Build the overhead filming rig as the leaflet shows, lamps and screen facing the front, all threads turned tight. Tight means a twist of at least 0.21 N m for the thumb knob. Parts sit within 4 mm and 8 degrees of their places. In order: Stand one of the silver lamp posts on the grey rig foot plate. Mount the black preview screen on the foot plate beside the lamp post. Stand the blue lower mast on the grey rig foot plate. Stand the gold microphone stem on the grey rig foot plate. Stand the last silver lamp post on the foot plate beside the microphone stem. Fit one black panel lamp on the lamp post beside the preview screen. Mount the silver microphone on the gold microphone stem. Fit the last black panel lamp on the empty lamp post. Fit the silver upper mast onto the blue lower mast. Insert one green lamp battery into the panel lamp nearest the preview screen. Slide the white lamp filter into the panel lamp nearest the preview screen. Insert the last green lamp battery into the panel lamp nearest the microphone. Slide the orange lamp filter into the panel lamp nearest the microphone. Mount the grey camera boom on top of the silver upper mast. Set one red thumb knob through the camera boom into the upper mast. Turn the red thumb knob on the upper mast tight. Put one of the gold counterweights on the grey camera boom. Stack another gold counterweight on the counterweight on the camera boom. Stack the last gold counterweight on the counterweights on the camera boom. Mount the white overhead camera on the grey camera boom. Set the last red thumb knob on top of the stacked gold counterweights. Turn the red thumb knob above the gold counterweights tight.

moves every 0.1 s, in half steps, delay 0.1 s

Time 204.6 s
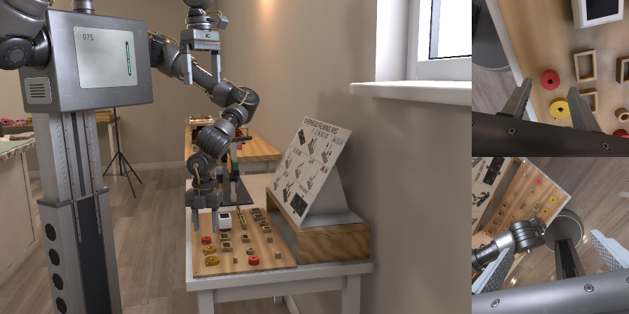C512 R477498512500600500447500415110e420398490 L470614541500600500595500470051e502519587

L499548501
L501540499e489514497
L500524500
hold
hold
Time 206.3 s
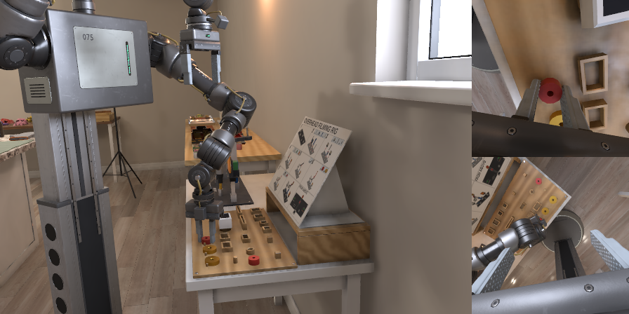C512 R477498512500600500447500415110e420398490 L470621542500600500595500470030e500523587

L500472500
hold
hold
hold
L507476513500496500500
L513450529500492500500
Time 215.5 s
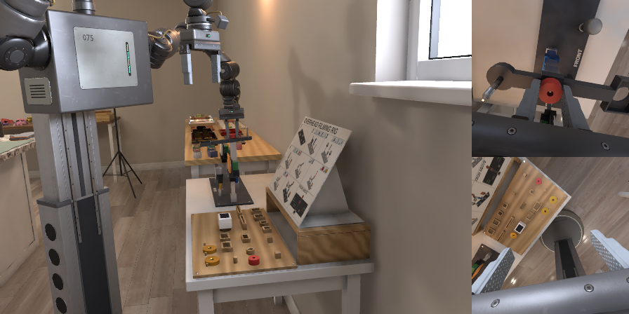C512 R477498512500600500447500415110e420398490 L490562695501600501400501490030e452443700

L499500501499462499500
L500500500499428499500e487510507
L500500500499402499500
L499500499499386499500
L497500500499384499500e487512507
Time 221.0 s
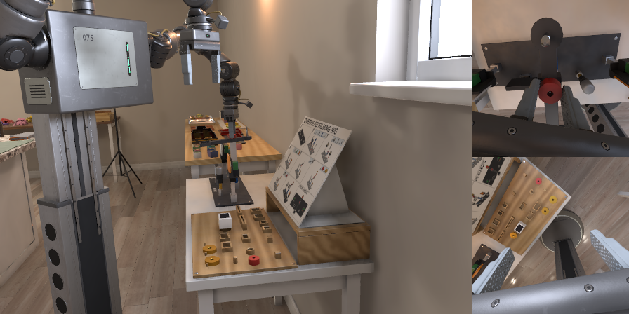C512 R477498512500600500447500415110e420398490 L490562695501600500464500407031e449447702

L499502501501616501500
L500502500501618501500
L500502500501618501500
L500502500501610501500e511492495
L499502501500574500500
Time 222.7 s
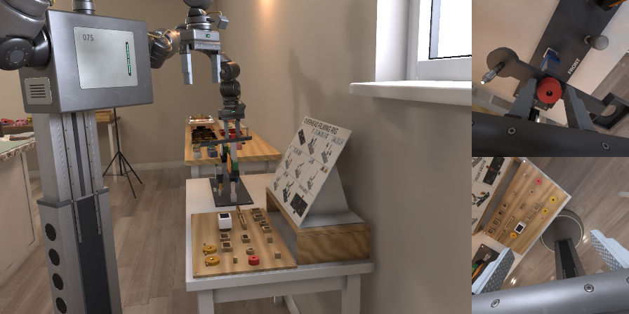C512 R477498512500600500447500415110e420398490 L491563695500600501418501443040e451445701

L499498499500382500500
L499498499501382499500
L500500500501382499500
L500500500499380499500e487516507
L501500499499382499500
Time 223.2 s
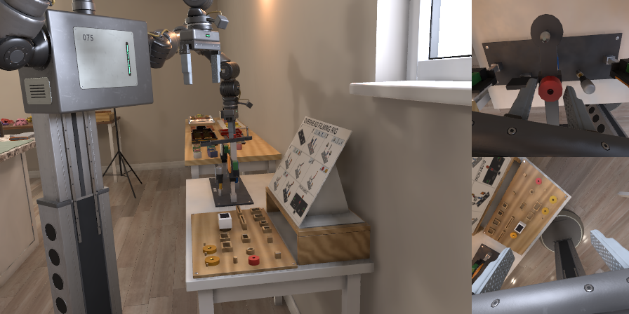C512 R477498512500600500447500415110e420398490 L490562695500600501503501400040e448448702

L500500500499382499500
L499500499500382500500e487518507
L497500500500382500500
L500500500500382500500
L500500500500382500500
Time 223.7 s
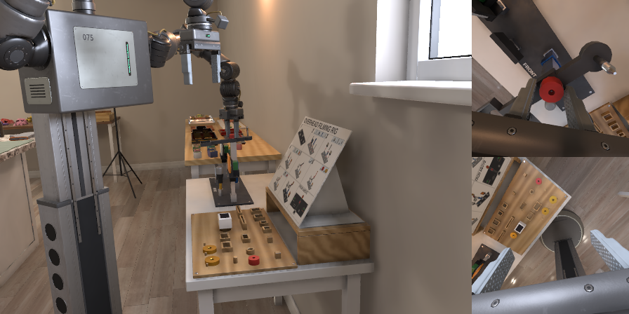C512 R477498512500600500447500415110e420398490 L490563695500600501585500448040e445452704

L501500499499380499500
L499498499500382497500e486518505
L500498500501382499500
L499498499500382500500
L500500500499382499500e490516504
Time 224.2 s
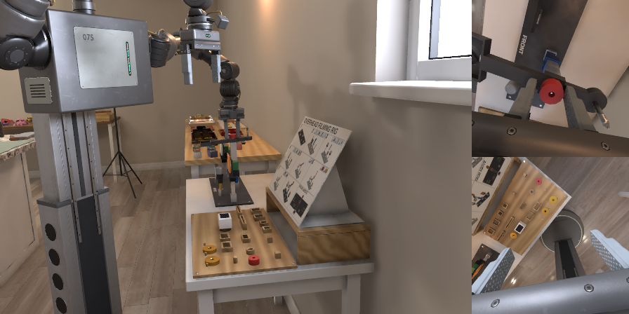C512 R477498512500600500447500415110e420398490 L490562695501600501590499543040e443455705

L500500500499382499500
L500500500499382499500
L500500500500382500500e494518503
L500500500500382500500
L500500500499382499500
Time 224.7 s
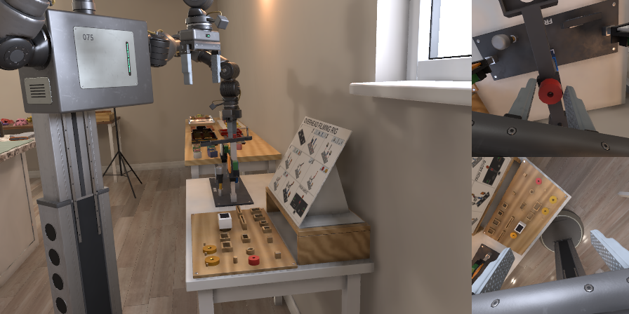C512 R477498512500600500447500415110e420399490 L490563695500600501513499599040e441460706

L499498499499382499500e487518504
L499498499499388499500
L499500499500426500500
L499500501500468500500
L500500500500494500500
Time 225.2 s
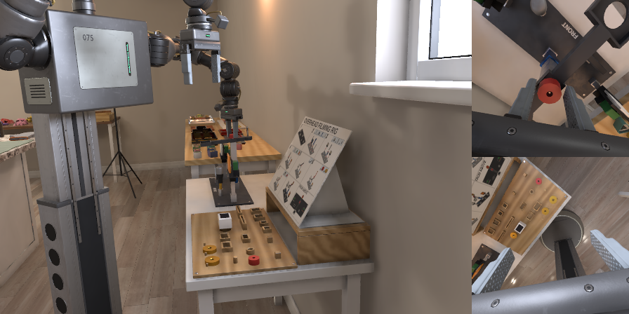C512 R477498512500600500447500415110e420398490 L490563695500600501437499578040e439462706

hold
hold
L500500500500518500488
L500500500500540500500
L500500500501572501500
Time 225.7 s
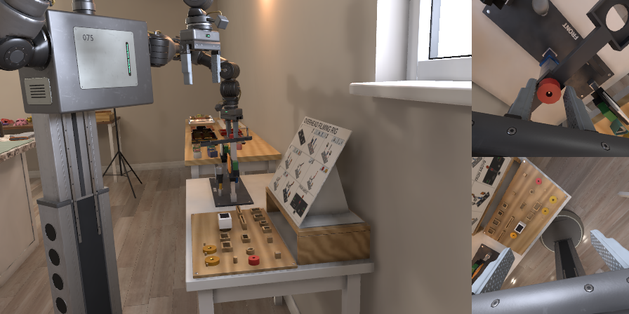C512 R477498512500600500447500415110e420398490 L490563695501600501445500584033e439462706

L499500499501598501500e509488497
L499500499501614501500
L500500500500618500500
L500500500500620500497e510486496
L500500500501618501500
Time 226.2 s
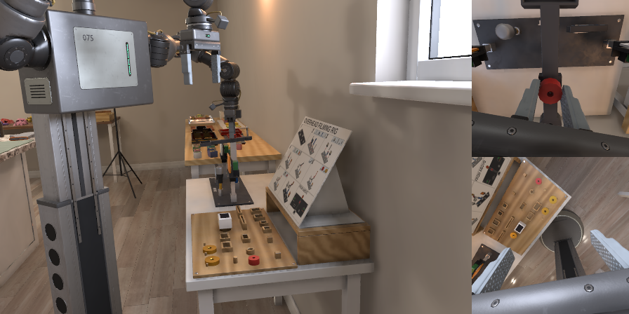C512 R477498512500600500447500415110e420398490 L490563695501600501532499595030e441458705

L499500499501618501500
L499500499501618501500e509486497
L499500499501618501500
L500500500501616501500
L500500500501618501500e510488496
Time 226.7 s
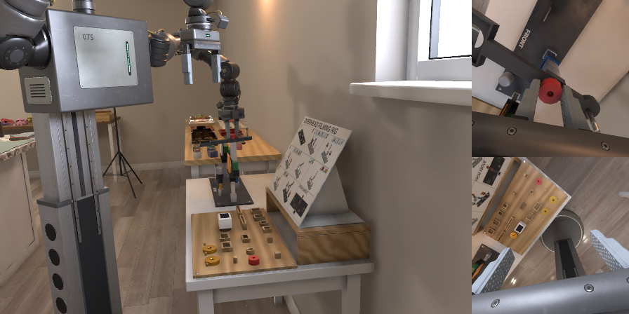C512 R477498512500600500447500415110e420398490 L490563695501600501597499526030e444454704

L500500500501620501500
L500500500500620503500
L500500500500618503500
L499500499501618501500e510488496
L499500499501618501500
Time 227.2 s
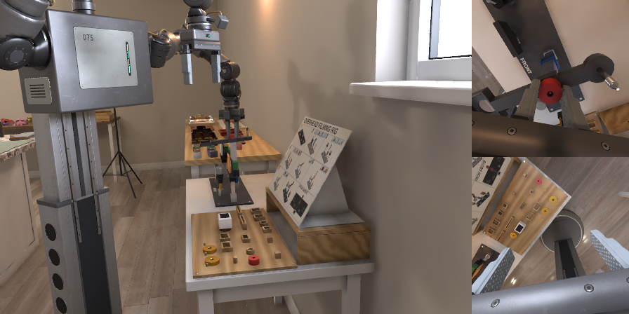C512 R477498512500600500447500415110e420398490 L491563695500600501574500433030e446451703

L499500501501618501500
L499500501501618501500e511488495
L499500501501618501500
L500500500501618501500
L500500500501618501500
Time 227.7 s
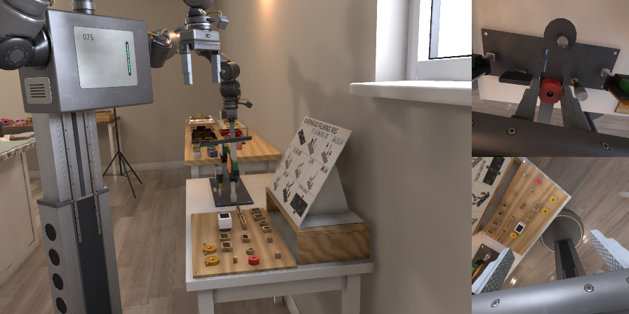C512 R477498512500600500447500415110e420398490 L491563695500600501485501401030e449448702

L500500500500618500500e509490495
L500500500500618500500
L500500500501618501500
L500500500501618501500e513490493
L500500500501610501500
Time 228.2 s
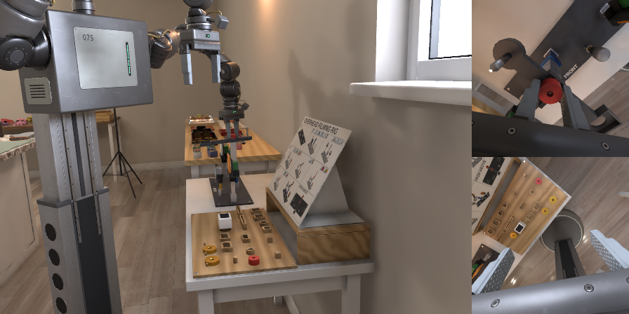C512 R477498512500600500447500415110e420398490 L491563695501600501409501458030e452445700

L500500500500574500500
L499500501500534500500
hold
hold
hold
